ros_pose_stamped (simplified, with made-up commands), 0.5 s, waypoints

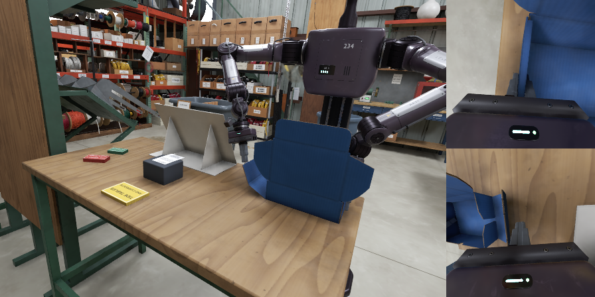R 437 -230 97, 23 34 -91, 3 -94 -34, 0. L 434 156 23, 40 1 -92, 3 -100 0, 10. Base. Camera 1289 202 427, -81 -51 -29, -55 83 6
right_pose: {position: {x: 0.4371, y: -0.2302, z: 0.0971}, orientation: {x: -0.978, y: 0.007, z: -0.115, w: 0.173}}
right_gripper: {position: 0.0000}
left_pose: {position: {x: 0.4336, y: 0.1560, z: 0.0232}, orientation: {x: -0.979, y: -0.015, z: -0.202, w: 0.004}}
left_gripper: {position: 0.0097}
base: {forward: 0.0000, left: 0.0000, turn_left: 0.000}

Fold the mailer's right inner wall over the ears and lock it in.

right_pose: {position: {x: 0.4331, y: -0.1969, z: 0.1021}, orientation: {x: -0.978, y: 0.007, z: -0.115, w: 0.173}}
right_gripper: {position: 0.0400}
left_pose: {position: {x: 0.4363, y: 0.1555, z: 0.0172}, orientation: {x: -0.976, y: -0.015, z: -0.216, w: 0.003}}
left_gripper: {position: 0.0070}
